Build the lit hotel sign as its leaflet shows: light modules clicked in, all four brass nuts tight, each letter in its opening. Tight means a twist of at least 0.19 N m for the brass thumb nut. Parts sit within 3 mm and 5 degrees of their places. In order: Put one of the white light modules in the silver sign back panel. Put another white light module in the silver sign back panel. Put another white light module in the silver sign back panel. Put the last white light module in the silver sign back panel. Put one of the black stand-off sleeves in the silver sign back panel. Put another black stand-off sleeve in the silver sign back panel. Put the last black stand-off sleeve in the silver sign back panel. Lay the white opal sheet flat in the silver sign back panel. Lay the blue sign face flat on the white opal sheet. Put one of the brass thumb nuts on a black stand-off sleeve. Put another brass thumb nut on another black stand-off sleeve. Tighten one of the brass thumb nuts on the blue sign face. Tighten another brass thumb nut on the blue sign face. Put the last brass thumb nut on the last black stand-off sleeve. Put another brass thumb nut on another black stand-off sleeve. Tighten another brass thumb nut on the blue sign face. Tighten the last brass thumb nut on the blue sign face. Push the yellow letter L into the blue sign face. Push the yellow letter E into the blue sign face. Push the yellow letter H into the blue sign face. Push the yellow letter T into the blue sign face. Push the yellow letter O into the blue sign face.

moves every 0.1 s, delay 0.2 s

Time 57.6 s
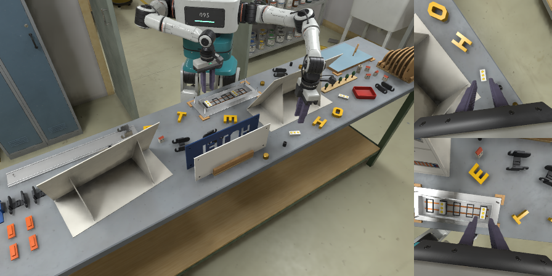C545 R501706540500600500414500449032e431627567 L601707487500600500508500400036e607630562

L501526500500501501500
L501531500499502501500
L500532500
L499530500
L499524499
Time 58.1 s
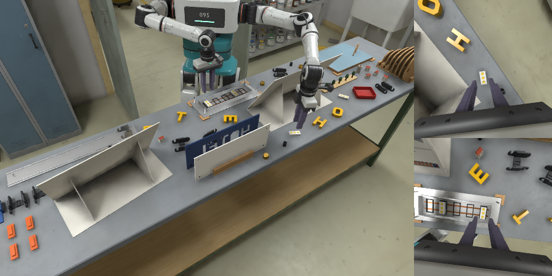C545 R501706540500600500414500449032e431627567 L602718487500600500507500400036e608635561

L500518499500500500500
L501510500
hold
L500500500
hold
